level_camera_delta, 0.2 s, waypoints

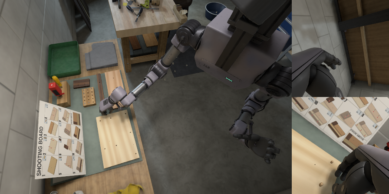R -238 1028 455, 0 100 0, -97 0 -25, 14, tips 15 32 124, 22 61 126, 5 61 125, -11 40 66, -27 38 59. L 400 581 151, -86 -50 -6, -46 73 51, 96, tips 15 12 123, 26 -106 124, 5 -106 125, -16 -106 122, -40 -102 103. Base. Camera 1109, 2 87 49, 100 -2 0

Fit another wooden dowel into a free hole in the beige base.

R494499507499499500501t500500500i500500500m500499499r500500500l500500500 L500500500 B500500500
